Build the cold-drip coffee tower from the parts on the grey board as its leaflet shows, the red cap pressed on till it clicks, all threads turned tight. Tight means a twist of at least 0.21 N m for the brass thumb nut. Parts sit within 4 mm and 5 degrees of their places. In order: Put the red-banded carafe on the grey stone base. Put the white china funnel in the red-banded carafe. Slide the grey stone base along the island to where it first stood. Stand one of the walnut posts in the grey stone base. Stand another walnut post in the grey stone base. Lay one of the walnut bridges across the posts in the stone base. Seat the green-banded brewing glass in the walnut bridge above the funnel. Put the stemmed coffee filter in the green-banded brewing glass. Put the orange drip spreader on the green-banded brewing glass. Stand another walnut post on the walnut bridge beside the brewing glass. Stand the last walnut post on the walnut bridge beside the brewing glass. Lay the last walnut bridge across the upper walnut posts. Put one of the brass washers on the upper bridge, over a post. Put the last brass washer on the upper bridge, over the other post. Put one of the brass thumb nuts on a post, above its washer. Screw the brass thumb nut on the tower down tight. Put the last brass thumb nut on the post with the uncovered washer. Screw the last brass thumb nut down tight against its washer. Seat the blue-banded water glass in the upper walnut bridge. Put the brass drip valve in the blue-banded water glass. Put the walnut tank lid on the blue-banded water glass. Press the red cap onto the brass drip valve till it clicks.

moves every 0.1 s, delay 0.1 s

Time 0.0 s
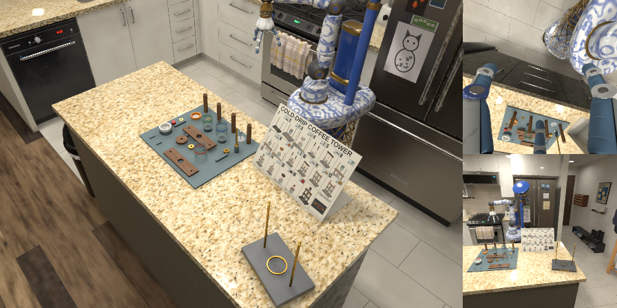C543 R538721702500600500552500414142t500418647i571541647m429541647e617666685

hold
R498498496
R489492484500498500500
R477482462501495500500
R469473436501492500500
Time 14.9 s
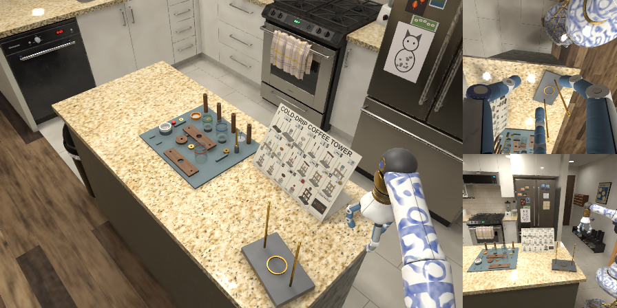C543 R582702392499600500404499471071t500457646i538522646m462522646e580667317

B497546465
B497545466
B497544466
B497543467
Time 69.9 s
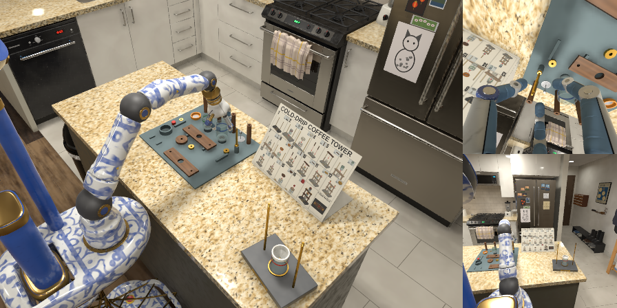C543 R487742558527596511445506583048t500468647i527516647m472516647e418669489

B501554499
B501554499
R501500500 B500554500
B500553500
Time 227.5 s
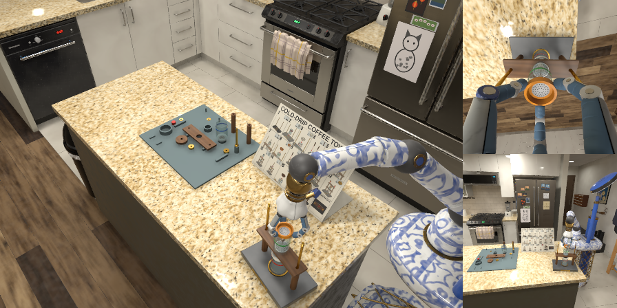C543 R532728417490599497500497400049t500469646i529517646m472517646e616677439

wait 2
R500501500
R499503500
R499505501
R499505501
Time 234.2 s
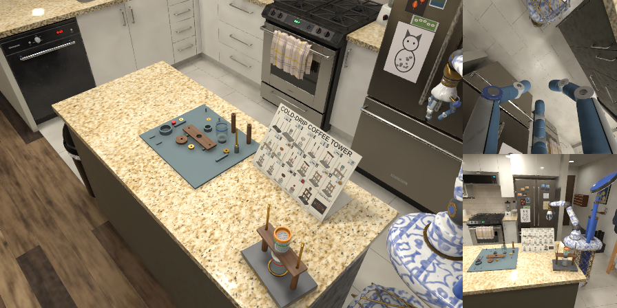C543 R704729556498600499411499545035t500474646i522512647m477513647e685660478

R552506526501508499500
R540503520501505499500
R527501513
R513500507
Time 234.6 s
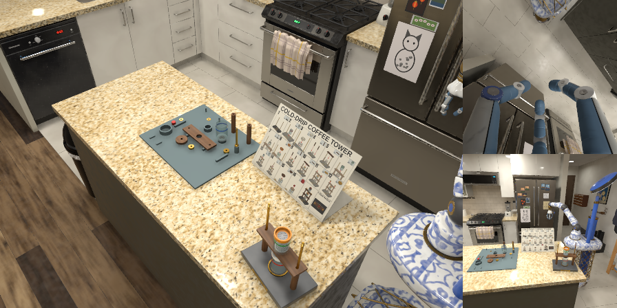C543 R726731567499600499417499556035t500474646i522512647m477513647e695672492

R504500503
hold
R500500500
hold
B498496506
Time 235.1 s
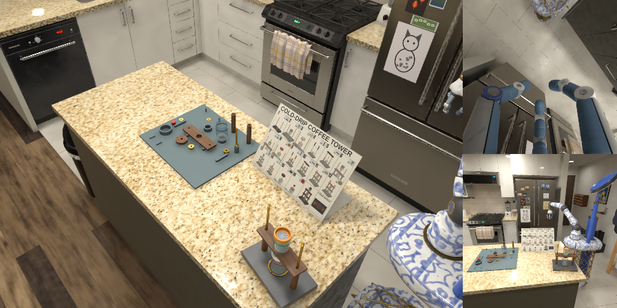C543 R729731568499600500417500556035t500474646i522512647m477513647e697674494

B495489516
B492481528
B489474537
B487468546
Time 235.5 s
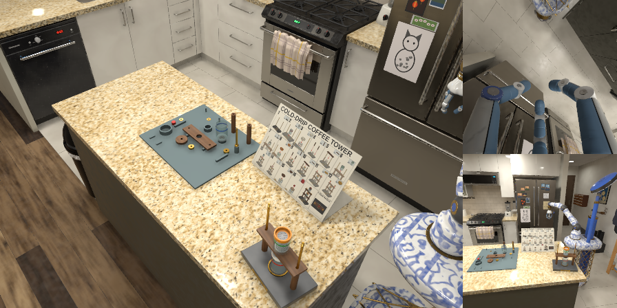C543 R727731571499600500415500552035t500474646i522512647m477513647e698674495

B485464552
B484462555
B484461555
B485463553
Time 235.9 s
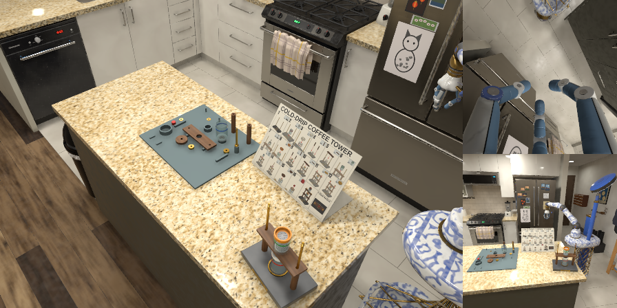C543 R720731579499600500408500539035t500474646i522512647m477513647e703674500

B486467548
B488472540
B491478531
B494486520
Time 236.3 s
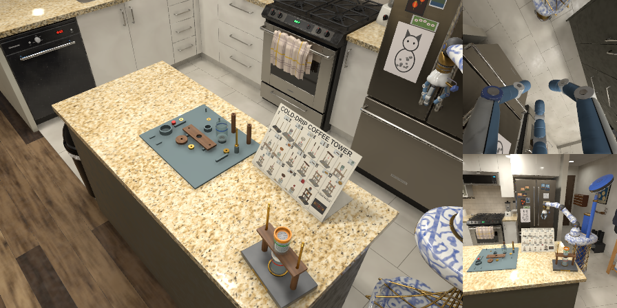C543 R712731587499600500403500526035t500474646i522512647m477513647e706674506

hold
B501496506
B503491512
B505484521
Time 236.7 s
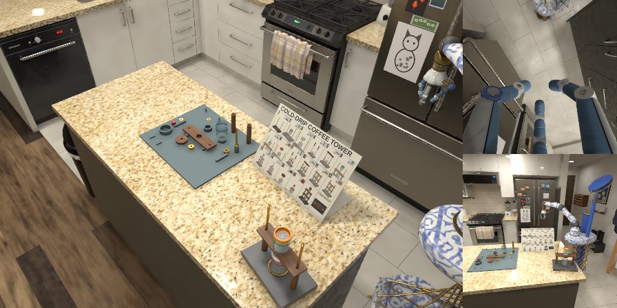C543 R709731589499600500403500522035t500474646i522512647m477513647e706674508

B508479529
B511473537
B513467546
B515462553
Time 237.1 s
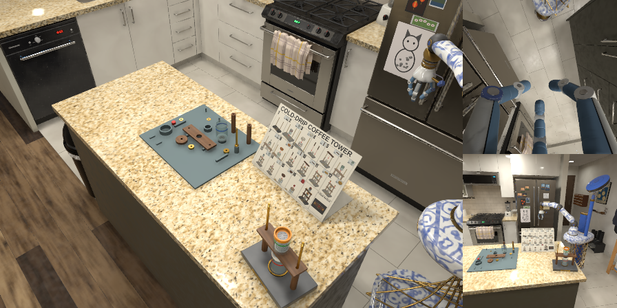C543 R698731596499600500401499514035t500474646i522512647m477513647e702674516

B517457560
B519452566
B520448571
B522445575
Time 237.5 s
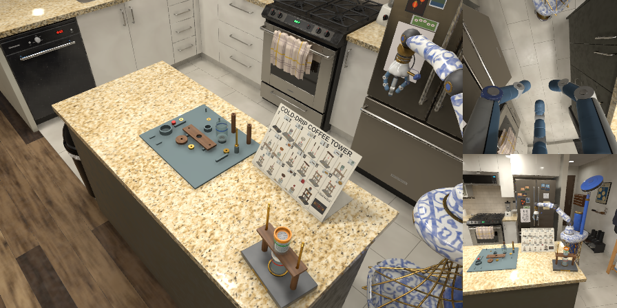C543 R674731608500600500400500497035t500474646i522512647m477513647e692674529

B524443580
B525441583
B525439585
B525438585
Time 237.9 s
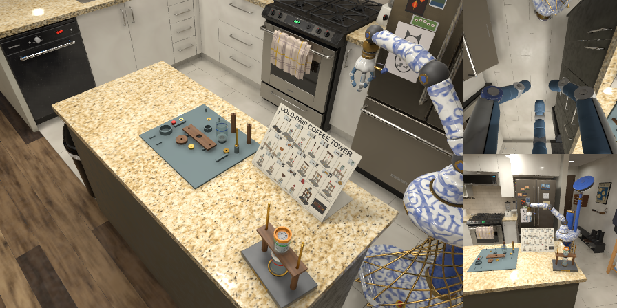C543 R639731617500600499403500475035t500474646i522512647m477513647e674674545

B526438586
B526439585
B525440584
B524442581
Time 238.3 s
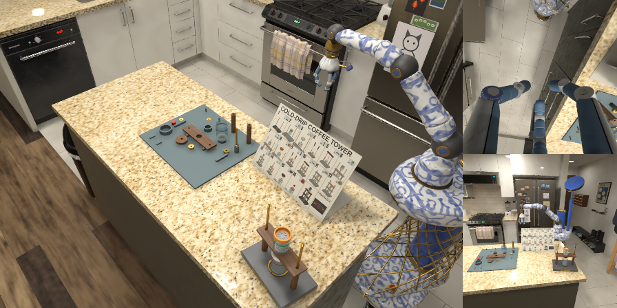C543 R599731618500600499413500451035t500474646i522512647m477513647e651674557

B523444578
B522447574
B520450569
B518454563
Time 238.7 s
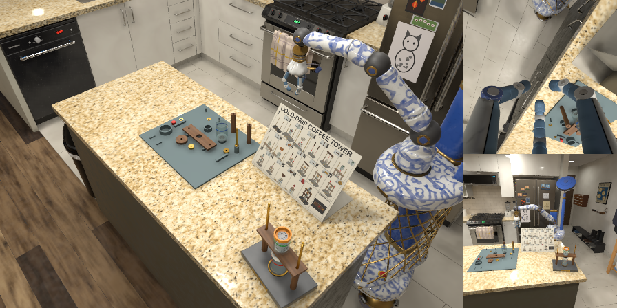C543 R564731610500600499426500433035t500474646i522512647m477513647e629674562

B516459557
B514464550
B511469542
B509475534
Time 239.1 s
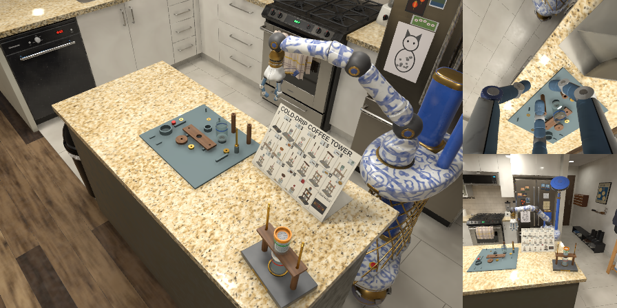C543 R541731601500600499437500422035t500474646i522512647m477513647e611674563

B507481526
B505487518
hold
hold
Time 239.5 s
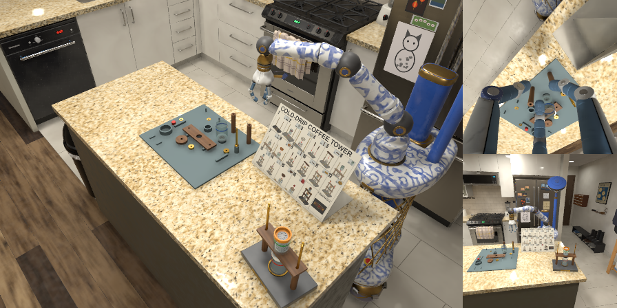C543 R529731593500600499445500417035t500474646i522512647m477513647e603674562

hold
hold
hold
hold
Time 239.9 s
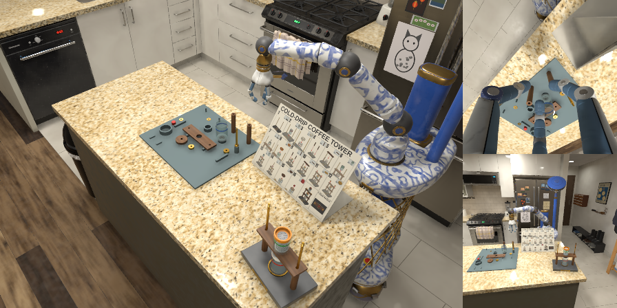C543 R528731592500600499445500416035t500474646i522512647m477513647e603674562

R496506496
R490514492500499500500
R484524487500497500500
R480530483500496500500
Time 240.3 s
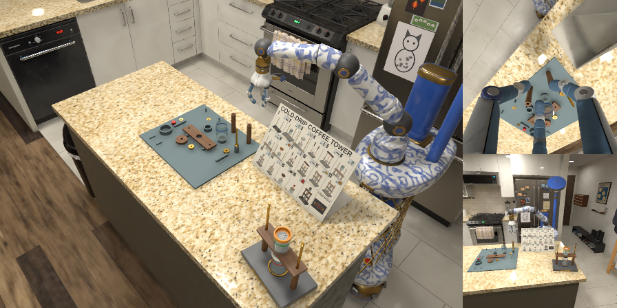C543 R526734591500600499446500416035t500474646i522512647m477513647e601676561

R478531482500495500500
R479529483501496501500
R484523487501497501500
R491516491500498501500
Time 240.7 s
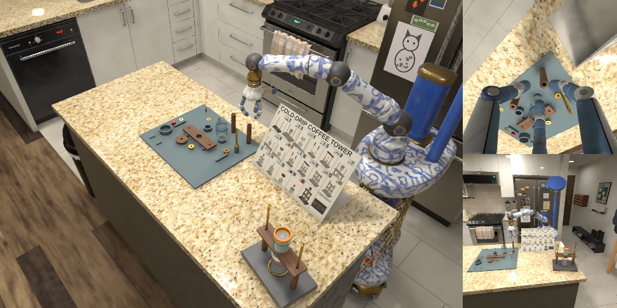C543 R517747584501600500451500413035t500474646i522512647m477513647e594684560

R496508497
hold
R500500500
hold
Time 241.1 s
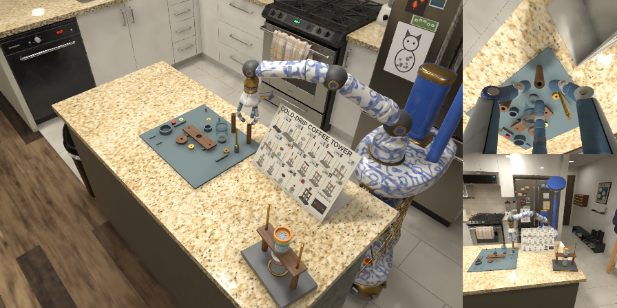C543 R515751582500600500453500412035t500474646i522512647m477513647e593686559

hold
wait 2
R500508501
R501517501
R501522501
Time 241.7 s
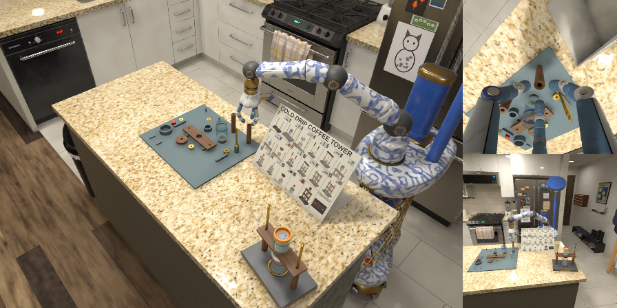C543 R515753582500600500453500412035t500474646i522512647m477513647e593686559

R500522500
R500522500
R500522500t500502500i497499500m503499500
R500520500t500504500i495498500m505498500
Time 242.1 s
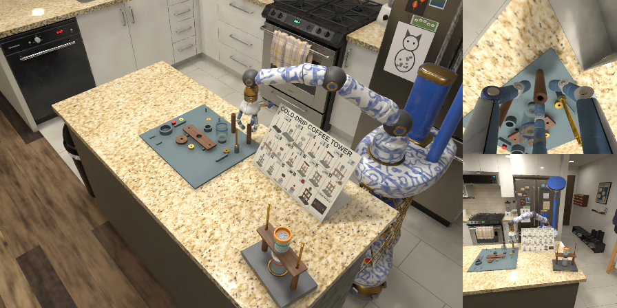C543 R515762582500600500453500412035t500474646i522512647m477513647e592687559

R501518499t500504500
R500511499t500504501i495497500m505497500
Rt500504501i495497500m505497500
Rt500505500i495497500m505497500
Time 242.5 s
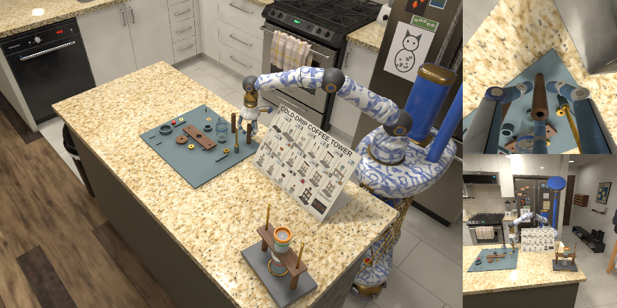C543 R515769582500600500453500412026t500478646i518510647m482511647e591689559

Rt500506500i495497500m505497500
Rt500506500i495497500m505497500
Rt500503498i495497497m504497497
R500498501t500508495i489493493m511493493
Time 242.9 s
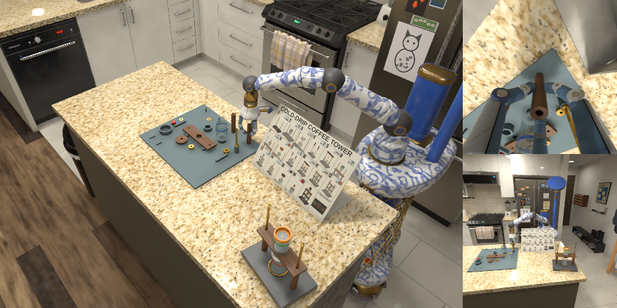C543 R515769582500600500453500412017t500483648i514508648m486509648e591689559

R500492501t500512493i484490489m516490489
R500483500t500514493m516491490
R501477499
R500474498500499500500
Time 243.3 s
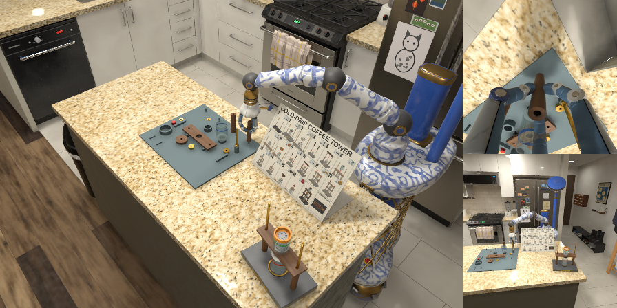C543 R515765582500600500453500412015t500483646i512507646m487507646e591688559

R500468493500496499500m515491491
R500462485500493499500
R503458470500489500500
R507457457500487500500
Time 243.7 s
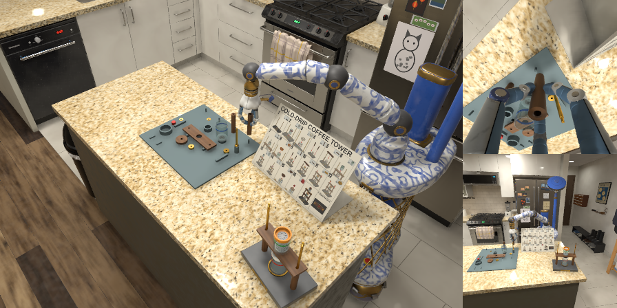C543 R515750578500600500459500409015t500483646i512507646m487508646e593685558

R513460449500485500500
R519465445500484499500
R525470444500483499500
R529474444500483499500
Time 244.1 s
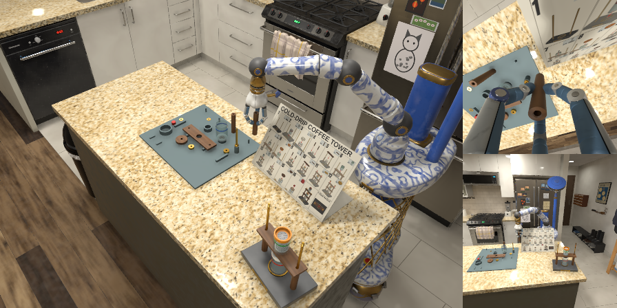C543 R521734556500600500480500402015t500483646i512507646m487508646e600675549

R533477445500482499500
R537478446499482499500
R540480447499481499500
R542482448499481499500
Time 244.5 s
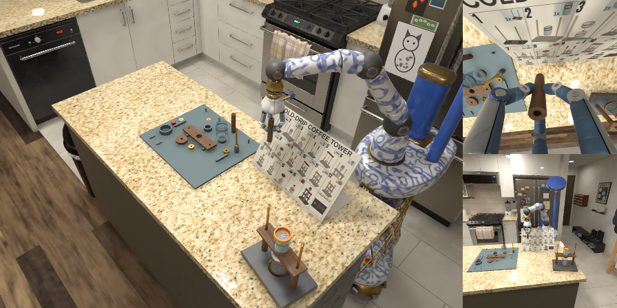C543 R535725533500600500506500400015t500483646i512507646m487508646e614663541

R544485450500481499500
R546486452500481499500
R548487453500482499500
R550488454499482499500
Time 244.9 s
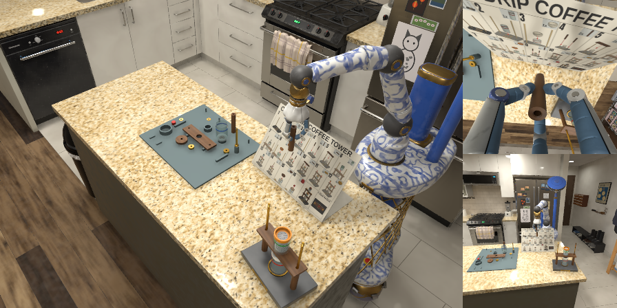C543 R553718512500600500533500406015t500483646i512507646m487508646e629655537

R551489455499481499500
R552490457500481499500
R553491458500482499500i486490491m514490491
R554492459499483499500
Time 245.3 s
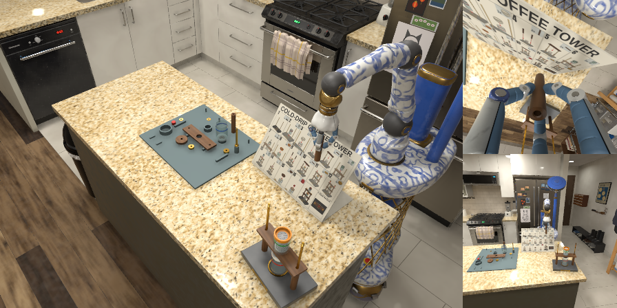C543 R574714493500600501557501418015t500483646i512507646m487508646e642650536

R556494460499483499500
R557495462500483499500
R558497464500484499500
R559498466500485499500
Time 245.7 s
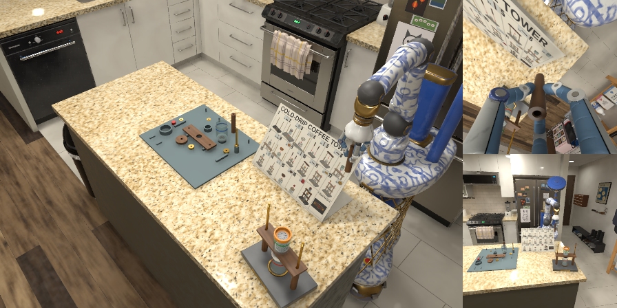C543 R598712477500600501575501434015t500483646i512507646m487507646e651649536

R562500469499486499500
R562501472499487498500
R558503478500489498500
R552504484500491499500
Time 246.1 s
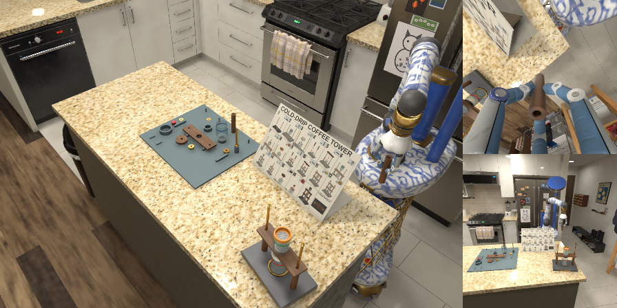C543 R620712465500600500586500449015t500483646i512507646m487507646e657648537

R540505490499494499500
R528503495499497499500
R513501498
hold
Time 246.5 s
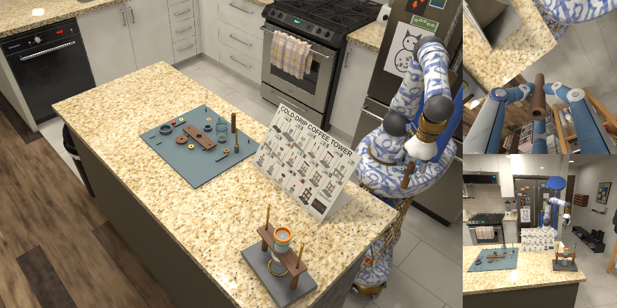C543 R638714460501600500590499457015t500483646i512507646m487507646e660648538

R500500500
hold
Ri487489491m514491492
B500501498
B499504494
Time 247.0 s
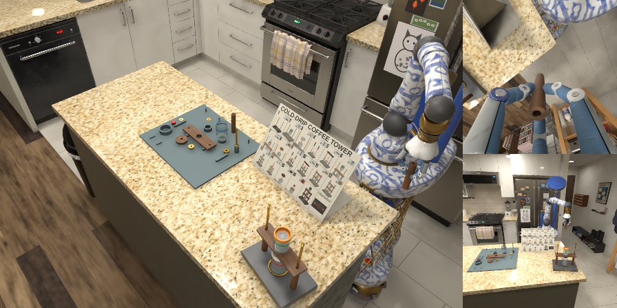C543 R638714460501600500590499457015t500483646i512507646m487507646e660648538

B497508490
B496512485
B495515480
B495518476
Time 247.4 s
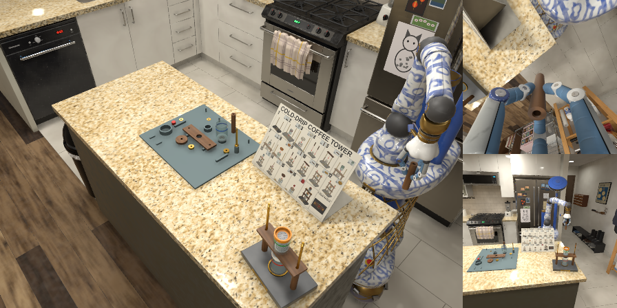C543 R638714459501600500589499454015t500483646i513507646m487507646e663648536

B494521472
B493524468
B492527464
B491530461
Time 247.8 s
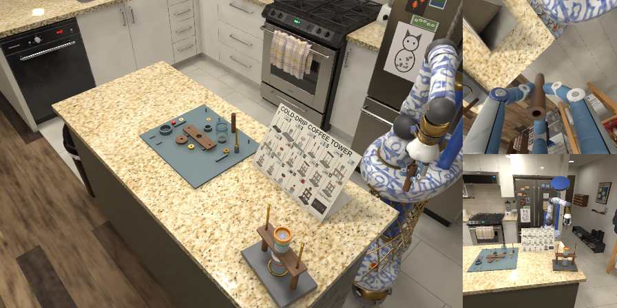C543 R638714457501600500584499446015t500483646i513507646m487507646e669648532

B490533457
B490535454
B490538451
B489540449
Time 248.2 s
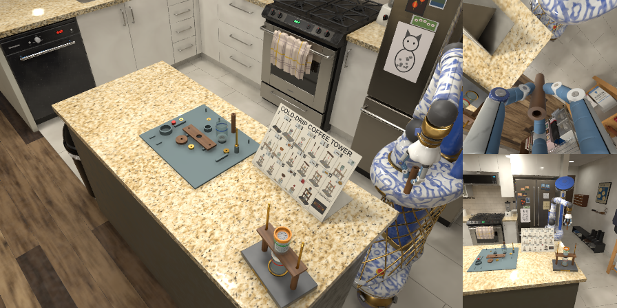C543 R638714454501600499577499436015t500483646i513507646m487507646e677648525

B489541446
B488542444
B488544442
B488545441
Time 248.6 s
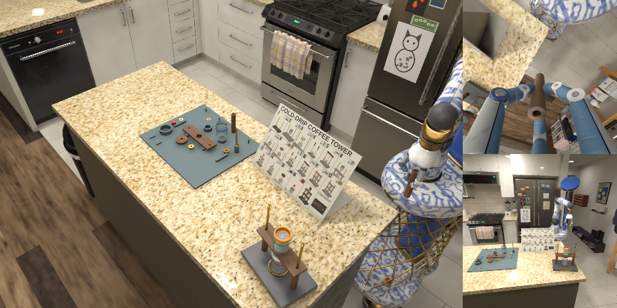C543 R637714451501600499567499426015t500483646i513507646m487507646e687648515

Rt500514493i487490492m513490492 B488546440
B487547439
B487547439
B488547439
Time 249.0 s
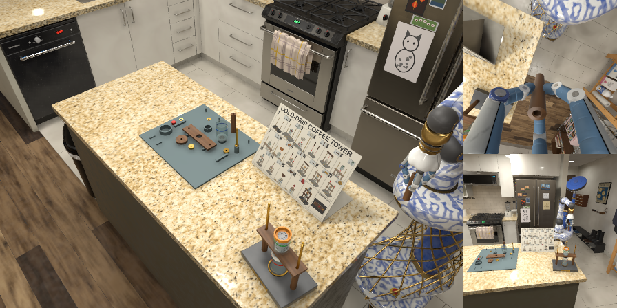C543 R635714447501600499551499414015t500483646i513507646m487507646e695648501

B488546440
B488546440
B488545441
B488544442
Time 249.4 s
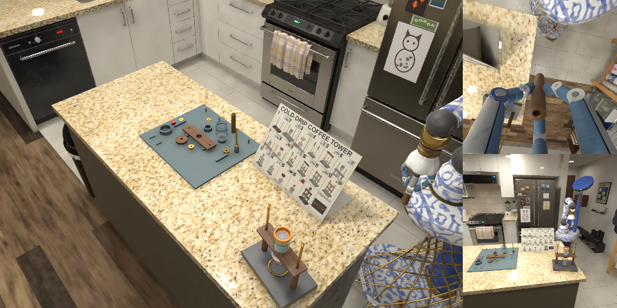C543 R633714444501600499538499407015t500483646i513507646m487507646e702648486

B488543444
B488541446
B489539449
B490537451
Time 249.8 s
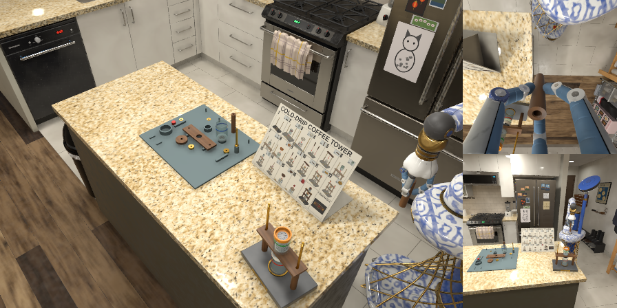C543 R630714441500600499522499402015t500483646i513507646m487507646e705648472

B490536454
B490533457
B491530461
B492527464
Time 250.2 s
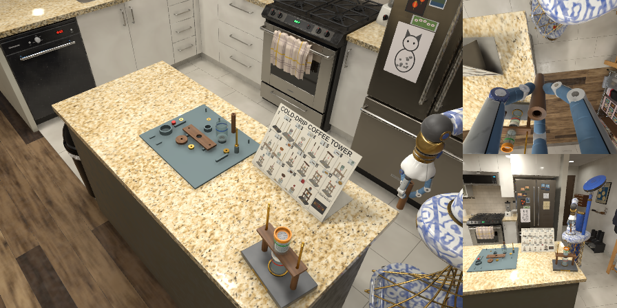C543 R627714439500600499507499400015t500483646i513507646m487507646e706648459

B493525467
B494521472
B495518476
B495515480
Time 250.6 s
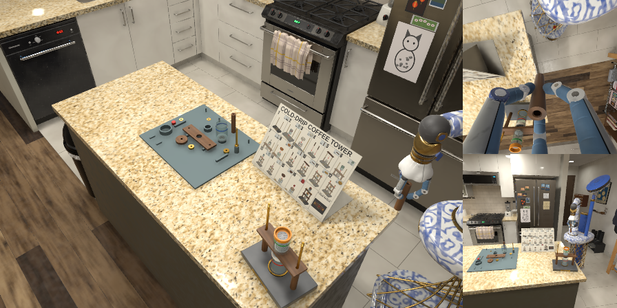C543 R625714438500600499498499400015t500483646i513507646m487507646e706648451

B496512485
B497508489
B499505494
B500504496
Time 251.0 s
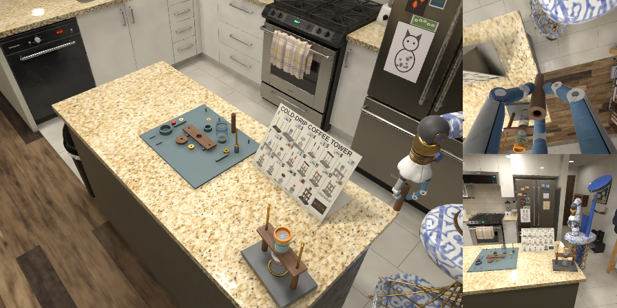C543 R625714437500600499494499400015t500483646i513507646m487507646e705648446

B503509491
B507519481
B512530470
B515540461
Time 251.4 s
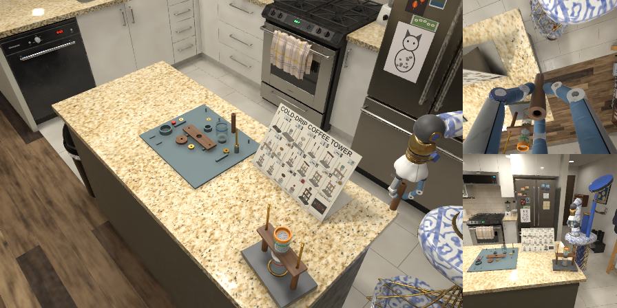C543 R620714438500600499490499401015t500483646i513507646m487507646e702648444

B518548453
B521553447
B523557443
B523558443
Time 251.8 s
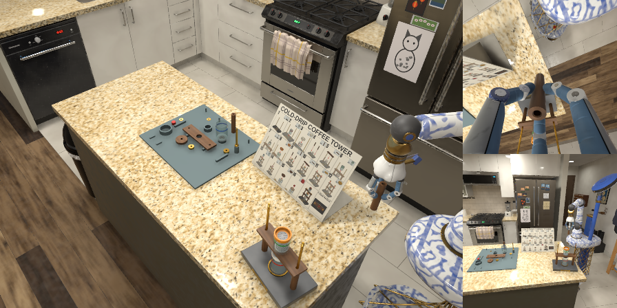C543 R604714438500600499476499403015t500483646i513507646m487507646e687648434

B522555446
B520550450
B516543457
B512534467
